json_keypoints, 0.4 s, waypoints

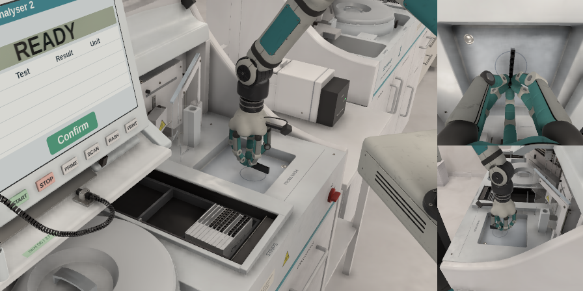R 545 291 44, 0 0 -100, 15 99 0, 8, tips 0 -15 146, 14 -3 146, 6 6 147, -8 10 146, -9 -4 146. Camera -553 695 792, 82 -24 -52, -26 -96 4
{"arm": {"points": [545.4, 290.8, 164.0, 543.2, 277.5, 44.0, 547.3, 304.7, 44.0], "thumb": [0.0, -14.7, 146.2], "index": [14.1, -3.2, 145.9], "middle": [5.6, 5.9, 146.9], "ring": [-7.6, 9.8, 145.7], "little": [-9.0, -4.1, 145.9]}}

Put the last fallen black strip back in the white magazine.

{"arm": {"points": [517.3, 300.8, 201.3, 517.9, 291.0, 81.3, 516.3, 311.0, 81.4], "thumb": [0.0, -8.7, 143.1], "index": [6.1, -3.2, 141.9], "middle": [-1.6, -2.3, 140.7], "ring": [-2.5, 4.3, 141.6], "little": [-1.7, 1.5, 140.9]}}
